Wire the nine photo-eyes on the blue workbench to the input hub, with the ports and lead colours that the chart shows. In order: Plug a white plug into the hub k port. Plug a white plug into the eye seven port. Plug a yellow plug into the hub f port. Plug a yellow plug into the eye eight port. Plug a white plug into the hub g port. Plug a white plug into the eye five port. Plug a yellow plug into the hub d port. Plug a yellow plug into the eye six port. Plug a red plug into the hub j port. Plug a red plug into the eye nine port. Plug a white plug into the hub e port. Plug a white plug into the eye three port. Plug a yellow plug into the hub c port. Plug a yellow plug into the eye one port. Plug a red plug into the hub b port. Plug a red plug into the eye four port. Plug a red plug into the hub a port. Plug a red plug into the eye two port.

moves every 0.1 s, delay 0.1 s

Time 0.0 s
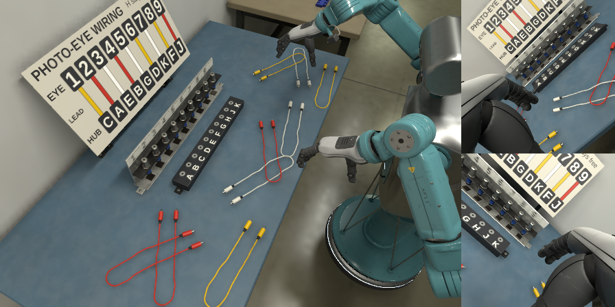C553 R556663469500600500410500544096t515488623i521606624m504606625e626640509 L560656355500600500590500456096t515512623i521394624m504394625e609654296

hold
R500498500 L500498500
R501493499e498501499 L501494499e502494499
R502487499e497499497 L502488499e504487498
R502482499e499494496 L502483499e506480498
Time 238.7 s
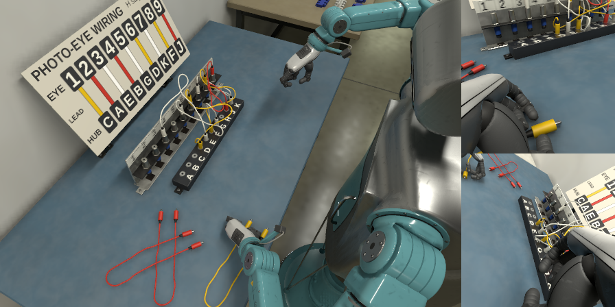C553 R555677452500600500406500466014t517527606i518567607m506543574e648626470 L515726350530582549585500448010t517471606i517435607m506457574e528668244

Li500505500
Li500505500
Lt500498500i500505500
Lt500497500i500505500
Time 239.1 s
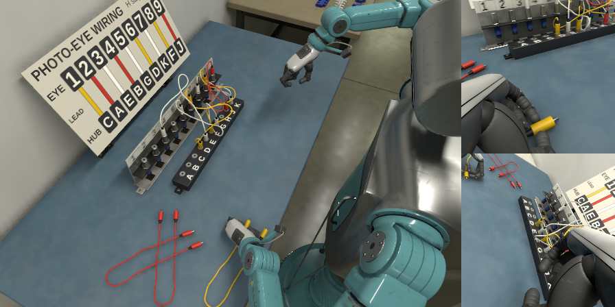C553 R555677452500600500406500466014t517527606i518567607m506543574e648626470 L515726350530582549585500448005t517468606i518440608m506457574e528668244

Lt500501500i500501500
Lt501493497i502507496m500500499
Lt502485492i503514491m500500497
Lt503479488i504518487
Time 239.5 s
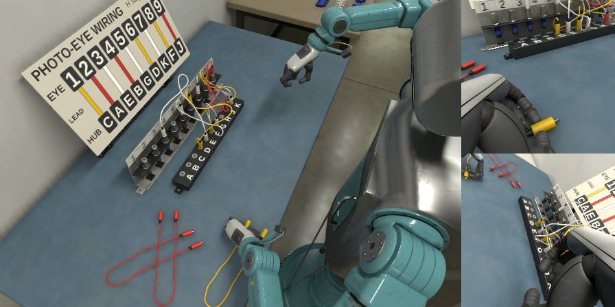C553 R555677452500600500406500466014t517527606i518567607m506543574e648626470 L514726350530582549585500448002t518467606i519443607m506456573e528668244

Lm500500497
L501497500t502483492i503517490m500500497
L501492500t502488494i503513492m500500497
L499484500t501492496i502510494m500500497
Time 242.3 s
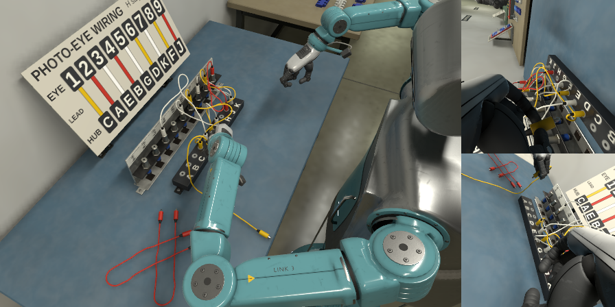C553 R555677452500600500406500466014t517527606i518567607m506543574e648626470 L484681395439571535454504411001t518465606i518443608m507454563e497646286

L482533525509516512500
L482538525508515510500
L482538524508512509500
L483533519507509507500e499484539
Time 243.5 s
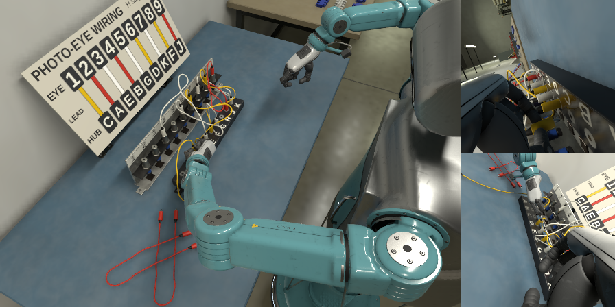C553 R555677452500600500406500466014t517527606i518567607m506543574e648626470 L471707412440548564429505430002t518466606i518443608m507454562e498644308

hold
hold
L501502500501500502500
L500505500502500504500
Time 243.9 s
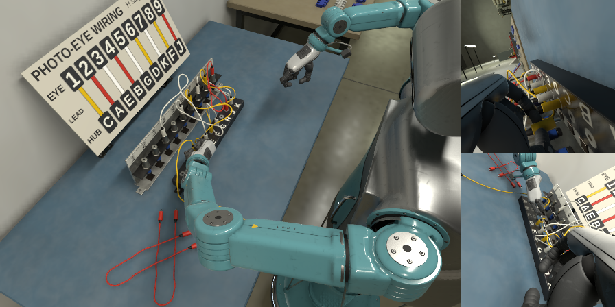C553 R555677452500600500406500466014t517527606i518567607m506543574e648626470 L471707412440548564429505430002t518466606i519443608m507454562e498645308

L500507500503500505500
L500507500503500505500
L500507500
L499506500
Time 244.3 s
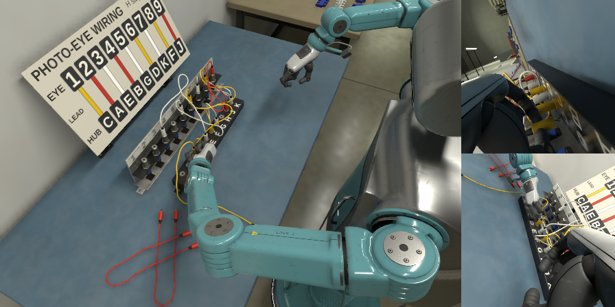C553 R555677452500600500406500466014t517527606i518567607m506543574e648626470 L471710412437541566428503430002t518466606i519443608m507454562e500651306

L500505500
L500505499t501491496i501511493m500501501
Lt502488495i502513491
Lt502486493i503514490
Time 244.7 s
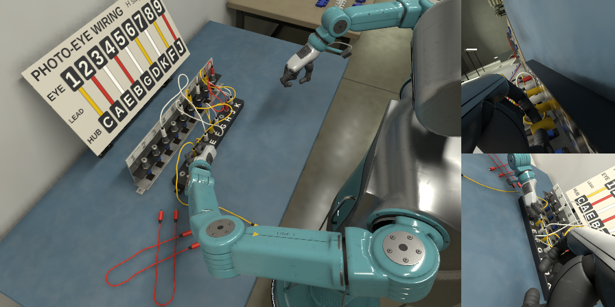C553 R555677452500600500406500466014t517527606i518567607m506543574e648626470 L471711412437541566428503430001t517466606i518443608m507455562e500651307

Lt503484492i504516489
Lt503482491i504518488
Lt504480489i505519486
L499504500
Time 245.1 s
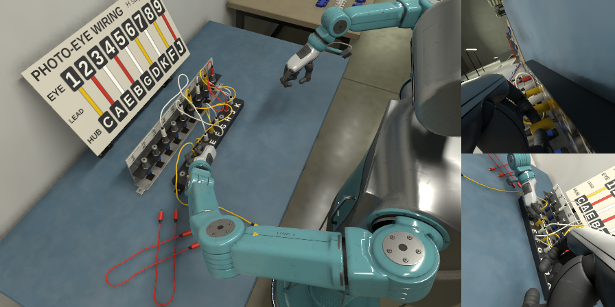C553 R555677452500600500406500466014t517527606i518567607m506543574e648626470 L471711412437541566428503430001t517466606i519443607m507455562e500651307

L499506499
L500508499
L500509498
L499510498
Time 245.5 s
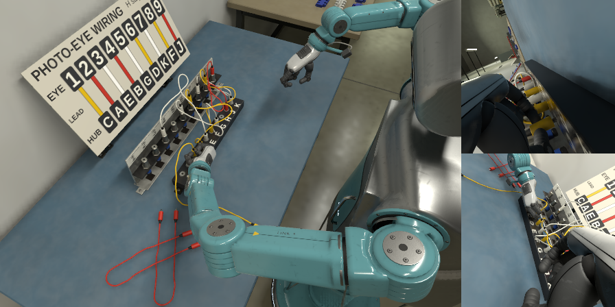C553 R555677452500600500406500466014t517527606i518567607m506543574e648626470 L470712412437540567428503430001t517465606i519443607m507455562e500652307

L499511498499500500500
L499512498
L499513498
hold
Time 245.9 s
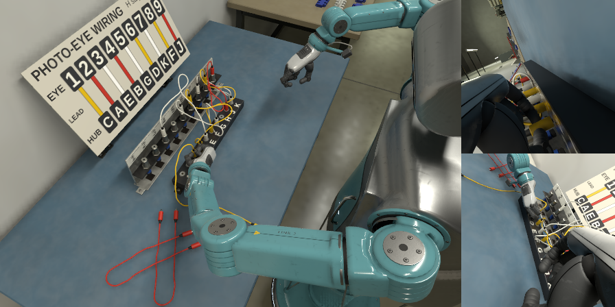C553 R555677452500600500406500466014t517527606i518567607m506543574e648626470 L470713412437540567428503431001t517465605i518443607m507455562e501652308

hold
L500507499
L501505499
L501503499
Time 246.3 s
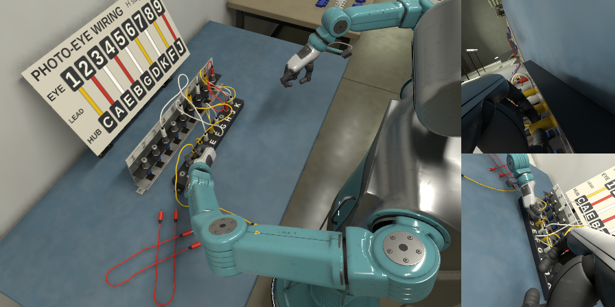C553 R555677452500600500406500466014t517527606i518567607m506543574e648626470 L470713412437541566428503430001t517465605i518443607m507455562e501652308

L501501499
hold
hold
Lt503485493i504515490
Lt501495498i501506497
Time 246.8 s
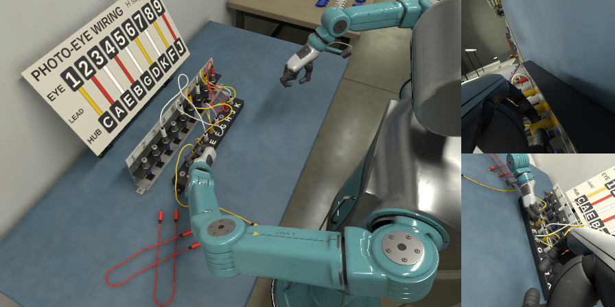C553 R555677452500600500406500466014t517527606i518567607m506543574e648626470 L471713412437541566428503430001t517465606i518443608m507455562e501652307

Lt500501500i500499500
Lt500501500
Lt500502500i500499499
Lt500503501i500499500
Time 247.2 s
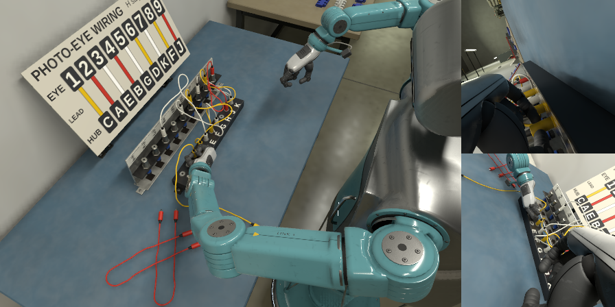C553 R555677452500600500406500466014t517527606i518567607m506543574e648626470 L471713412437541566428503430004t517467606i518441608m507455562e501652307

Lt500503500
Li500499500
L500499500t500500499i500498499
L503498498t500499500i500499500
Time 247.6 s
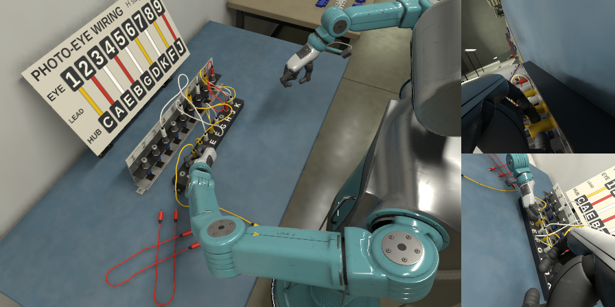C553 R555677452500600500406500466014t517527606i518567607m506543574e648626470 L471714412437541566428503430007t517470606i518440607m507455562e501652307

L506496494t500501500i499496500m500501504
L512492486m500502507
L518488481t500502500i499497500m500502507
L524483476t500502500i499497500m500500506
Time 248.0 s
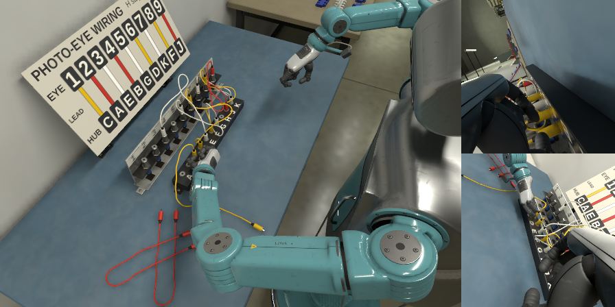C553 R555677452500600500406500466014t517527606i518567607m506543574e648626470 L476710406437541566428503430009t517471606i518436608m507457569e500656296

L528479473t500503500i500497500m500499505
L528475472
L528472474i500499500
L528469478
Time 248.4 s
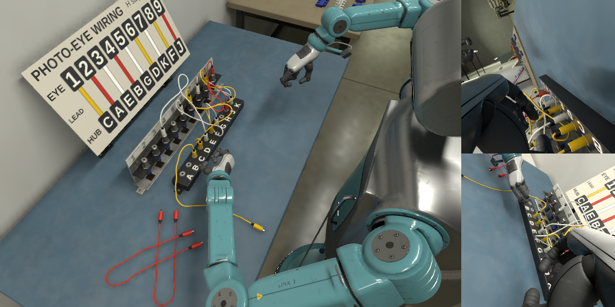C553 R555677452500600500406500466014t517527606i518567607m506543574e648626470 L488700395437541566428502430014t517474606i517433608m507457574e508667277

L528467483
L528465487
L526466488
L520474490
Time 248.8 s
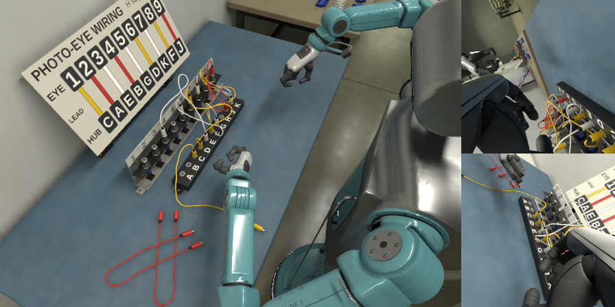C553 R555677452500600500406500466014t517527606i518567607m506543574e648626470 L500685388437541566428502430014t517474606i517433608m507456574e512670269

L514483494
L507491498
hold
L500500500
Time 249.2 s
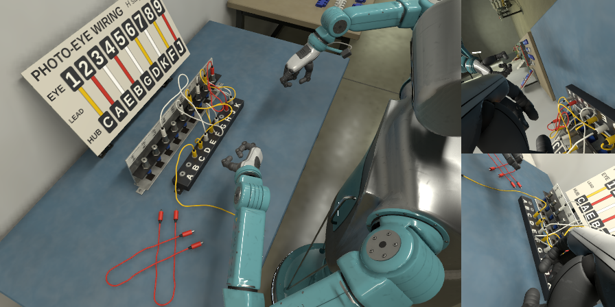C553 R555677452500600500406500466014t517527606i518567607m506543574e648626470 L504680386437541566428503430014t517474606i517433608m507456574e512670268

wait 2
L501502498496500496500
L502505494492499492500
L502508491486498487500
L503510488481497482500
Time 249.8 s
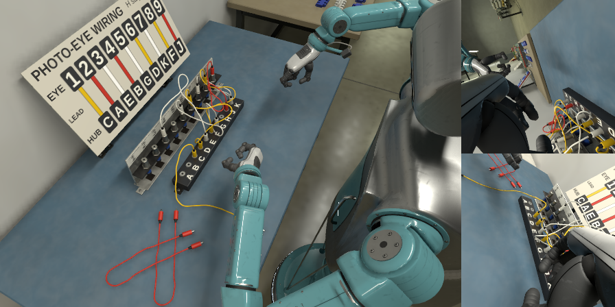C553 R555677452500600500406500466014t517527606i518567607m506543574e648626470 L505682384440551562429503429014t517474606i517433608m507456574e510666269

L503511486479497479500
L504513485479497478500
L504514484480497477500
L503514483480497477500
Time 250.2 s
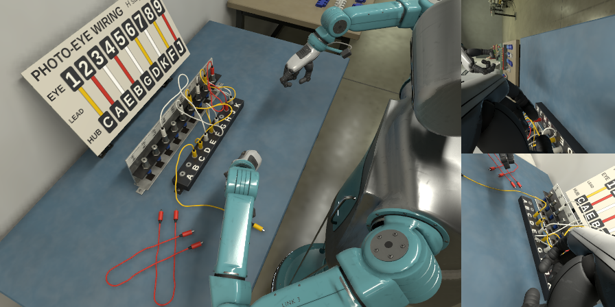C553 R555677452500600500406500466014t517527606i518567607m506543574e648626470 L507689377459583539433502426014t517474606i517433608m507456574e504660273

L503514482480497477500
L503515483480497477500
L503516483481497477500
L503516483481497477500
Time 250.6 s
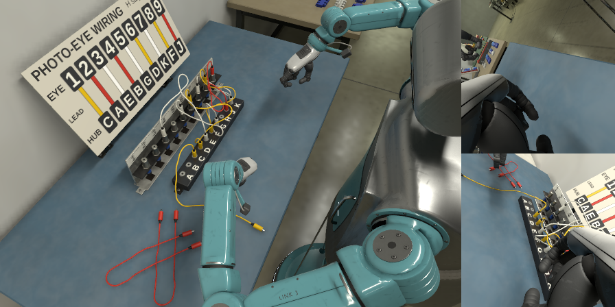C553 R555677452500600500406500466014t517527606i518567607m506543574e648626470 L509696368490599510437502422014t517474606i517433608m507456574e503658277

L503518482481497477500
L504522481481497477500
L504527480482497476500
L504530479483497477500
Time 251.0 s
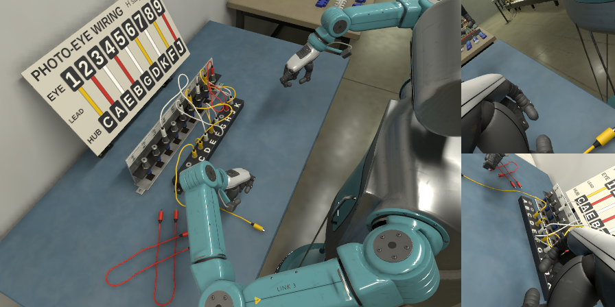C553 R555677452500600500406500466014t517527606i518567607m506543574e648626470 L512704359525595482441501419014t517474606i517433608m507456574e503661282

L503525483487497482500
L503518488491498488500
L501509494
hold
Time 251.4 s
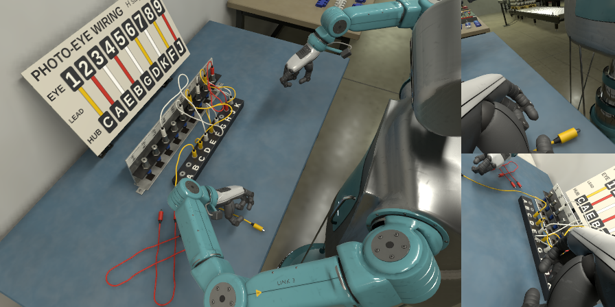C553 R555677452500600500406500466014t517527606i518567607m506543574e648626470 L514714352548582468444501417014t517474606i517433608m507456574e505665285

L500500500500500500500
hold
L501501500
L505505499500499500500
L509511498500497500500
L514517495500496500500
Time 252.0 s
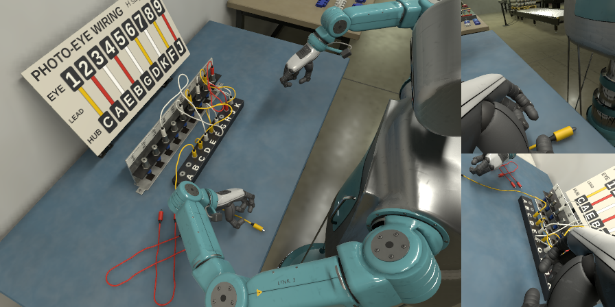C553 R555677452500600500406500466014t517527606i518567607m506543574e648626470 L516715351549582469445501416014t517474606i517433608m507456574e506667284

L517521494500496500500
L514521494
L509517496500499500500
L504512498
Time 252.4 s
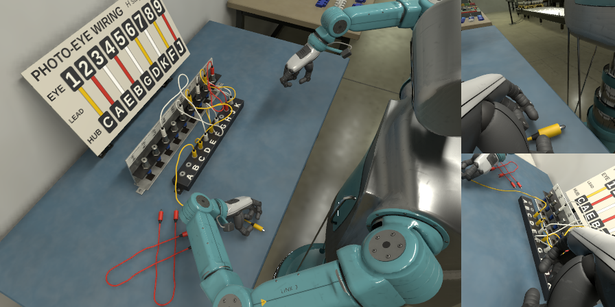C553 R555677452500600500406500466014t517527606i518567607m506543574e648626470 L522724349550581471449501414014t517474606i517433608m507456574e510671280

L502507499
hold
hold
Lt500498501i500503500
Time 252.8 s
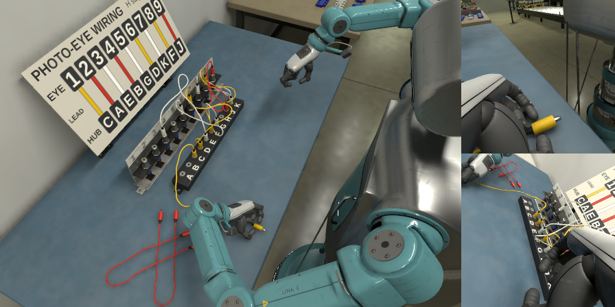C553 R555677452500600500406500466014t517527606i518567607m506543574e648626470 L523726349550582471449500414014t517474606i517433608m507456574e510671280

Lt500496500i500505500
Lt500496500
Lt500496500i501505500
Li501505500
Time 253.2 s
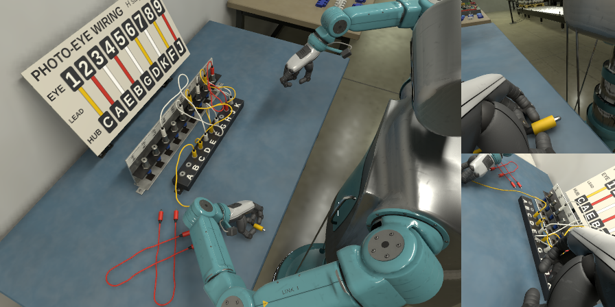C553 R555677452500600500406500466014t517527606i518567607m506543574e648626470 L523726349550582471449500414007t518470606i518438608m507457574e510671280

Lt500498500i501505500
Lt500498500i500505500
Lt500499500i499500500
Lt500494497i501507496m500500499
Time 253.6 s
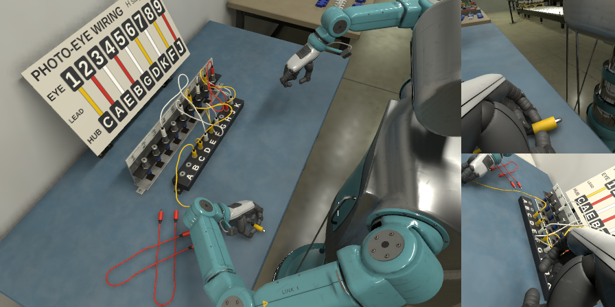C553 R555677452500600500406500466014t517527606i518567607m506543574e648626470 L523726349550582471449500414004t518468606i518442608m507456574e510671280

Lt502486492i503513491m500500497
L500500500t502480488i504518487
L500495500t502485492i503514491m500500497
L500488500500500501500t501488495i502513494m500500497
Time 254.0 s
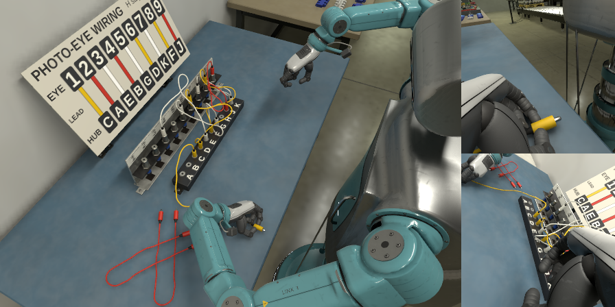C553 R555677452500600500406500466014t517527606i518567607m506543574e648626470 L523725349550581471449500414001t518466605i519443607m507456570e510671280

L498479501501500503500t501492497i502509496m500500497e494489492
L497471502503499505500m500500497e492485489
L493466504507499512500m500500497
L489463506512499519500
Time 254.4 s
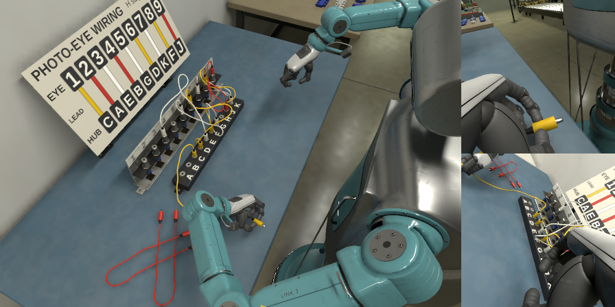C553 R555677452500600500406500466014t517527606i518567607m506543574e648626470 L521714350541588476450500413001t518466606i521443608m507456566e507665275

L487461507514499524500t501491495m500500497
L486461507515499526500
L486461507515499526500
L486463507515498526500m500499499
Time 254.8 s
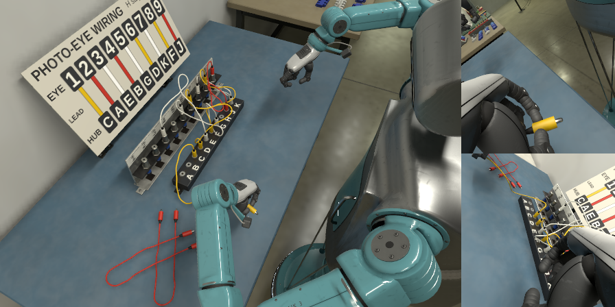C553 R555677452500600500406500466014t517527606i518567607m506543574e648626470 L514698354505600497452500413001t517466606i521443608m507456564e505657265

L484467509515498526500
L480472511514498525500
L472482515512496523500
L465492520512494521500
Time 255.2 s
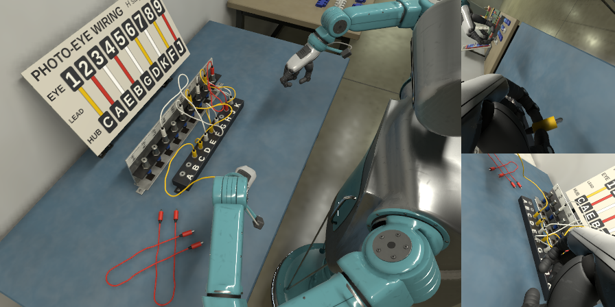C553 R555677452500600500406500466014t517527606i518567607m506543574e648626470 L503685359468593517455501411001t517466606i521443608m507455563e506653261

L461499523511493520500t502490495i500511494
L459502524510493521500t503488493i501512493
L458504524509493521500t503486492i502514492
L458504524509492521500t502484490i503516490
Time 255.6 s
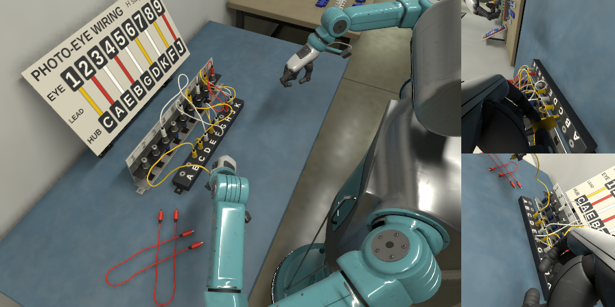C553 R555677452500600500406500466014t517527606i518567607m506543574e648626470 L484685370440576525464502407001t519466606i518443608m507455563e506659266

L457504524509492521500t502482489i504517489
L457505524508492520500t502480488i504519487
L457506524505493516500
L457506525503494510500
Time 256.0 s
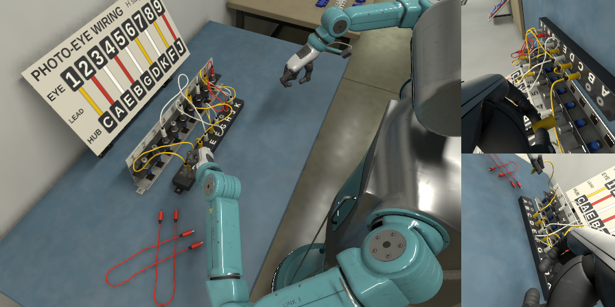C553 R555677452500600500406500466014t517527606i518567607m506543574e648626470 L465685380419553524474504404001t519466606i519444608m507455563e508667276

L456507525502495505500
L457508524501495502500
L461507519
L466506514500498500500
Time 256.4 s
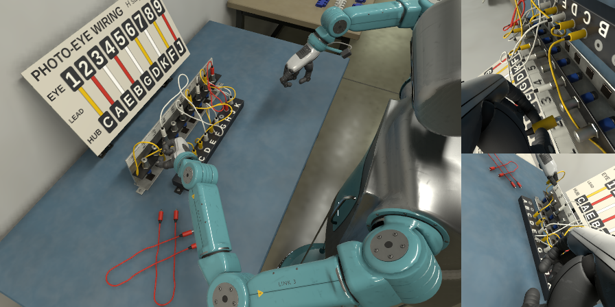C553 R555677452500600500406500466014t517527606i518567607m506543574e648626470 L446687390415549520480505402001t519466606i519444608m507455563e505666290

L471506510
L475506507
L481505504
L488503502t502482489i504518488
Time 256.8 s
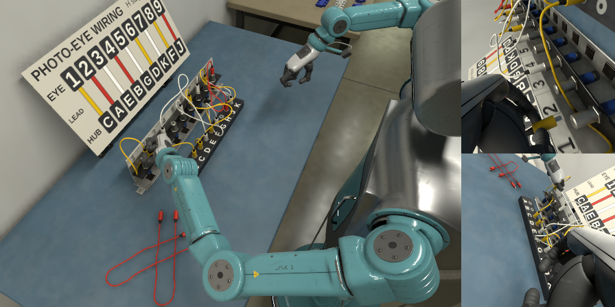C553 R555677452500600500406500466014t517527606i518567607m506543574e648626470 L435689394415549519481505402001t519466606i519444608m507455563e503661297

L494501501t501486492i503514491m500499499
L498500500t500490495i502511494m500499498
Lt500492496i502509495
Lm499500500
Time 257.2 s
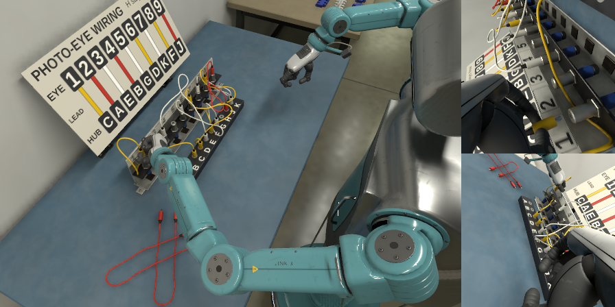C553 R555677452500600500406500466014t517527606i518567607m506543574e648626470 L434689394415549519481505402002t518466606i518443608m507454562e503660298

Lm500500501
L500502500499500502500
L500504500497500503500
L500505500497500504500
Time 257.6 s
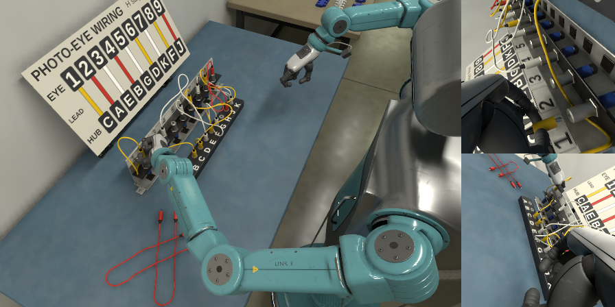C553 R555677452500600500406500466014t517527606i518567607m506543574e648626470 L434690394414547518481503402002t518466606i519443608m507454562e503661298

L500506500498500503500
L500507500
L499506500
L499505500
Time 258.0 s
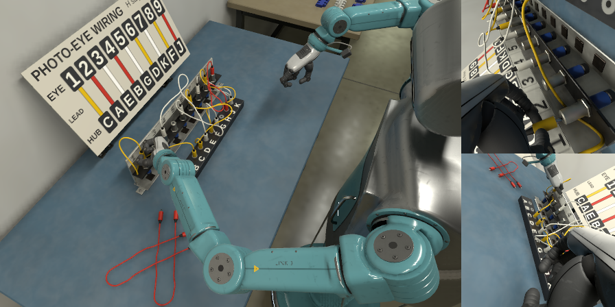C553 R555677452500600500406500466014t517527606i518567607m506543574e648626470 L434692394412545518481501402002t518466606i519443608m507454562e504662299

L500505499t501490495i501511494
Lt502488493i502512492
L499503499t502486492i503514491
Lt503484491i504516490
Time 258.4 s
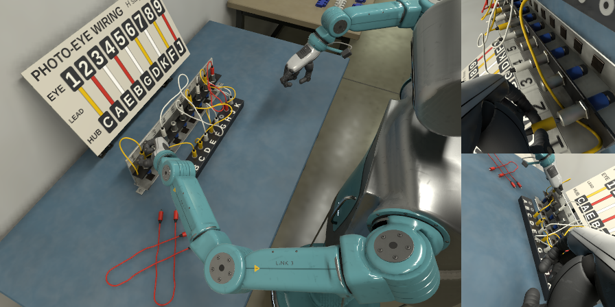C553 R555677452500600500406500466014t517527606i518567607m506543574e648626470 L434693394412545518481501402002t518466606i519443608m507454562e504663299

Lt503482489i504517488
Lt503480488i504519487
L499505498
L499507498
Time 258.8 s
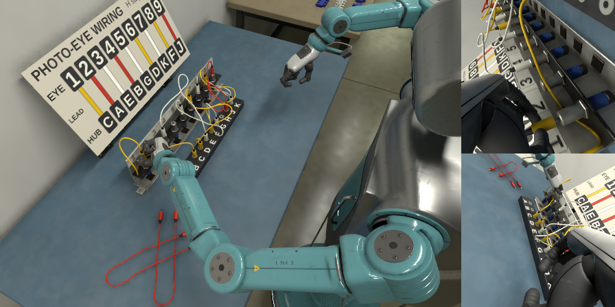C553 R555677452500600500406500466014t517527606i518567607m506543574e648626470 L434693394412545518481501402001t518465606i519443608m507454562e504663299

L499508497499499500500
L499509497
L499511497
L499512497
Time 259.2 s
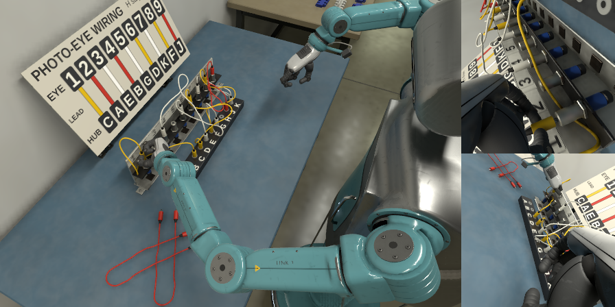C553 R555677452500600500406500466014t517527606i518567607m506543574e648626470 L434694394412544517481501402001t517465606i519443608m507454562e505663300

L499513497
L499514497
L499514496
L499510497
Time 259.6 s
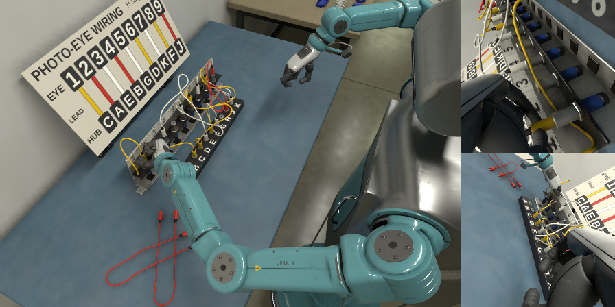C553 R555677452500600500406500466014t517527606i518567607m506543574e648626470 L434695394412544518481501402001t517465606i519443608m507454562e505664300

L499508497
L500505498
L500503498499500500500
L500502499
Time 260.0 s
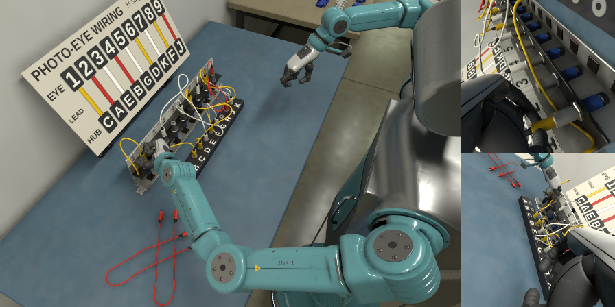C553 R555677452500600500406500466014t517527606i518567607m506543574e648626470 L434695394412545517481501402001t517465606i519443608m507454562e505664300

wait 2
Lt502490495i502511494
Lt499500500i500501500
Lt500501500i500499500
Lt500502500i500499500
L499502499t500502499i500499499
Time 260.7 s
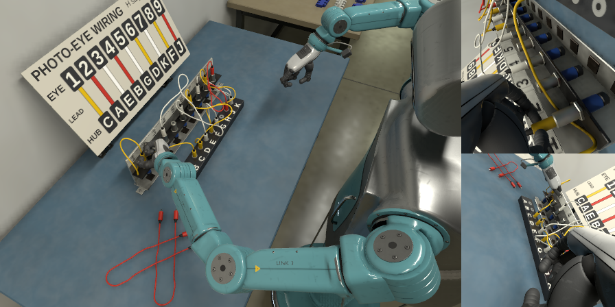C553 R555677452500600500406500466014t517527606i518567607m506543574e648626470 L434695394412544517481500402004t517467606i519441608m507454562e505664300

Lt500503500i499498500
Li499498500
Lt500501500i500499500
L502499500i500499500
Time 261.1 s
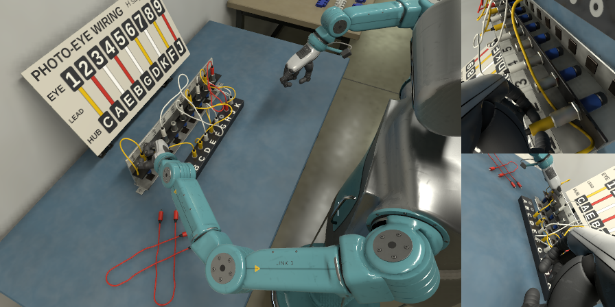C553 R555677452500600500406500466014t517527606i518567607m506543574e648626470 L434695393412545517481500402008t517470606i518439608m507454562e505664300

L507497499
L515492497t500502500i499496499m500501504
L523486495m500501506
L530481494t500503501i500495500m500500506e501504481
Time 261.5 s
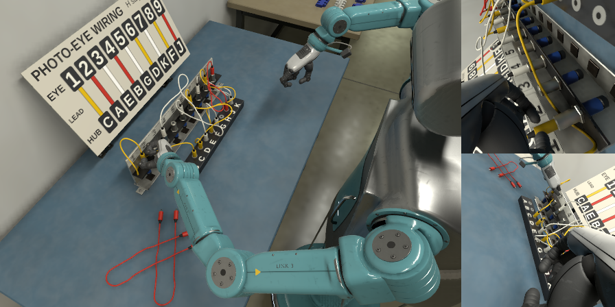C553 R555677452500600500406500466014t517527606i518567607m506543574e648626470 L438693392412545517481500402010t517471606i518436608m507455565e506666295

L534476493i500497500m499500506
L531476493t500502500m499501505
L522479494m500501504
L512487496m500501503
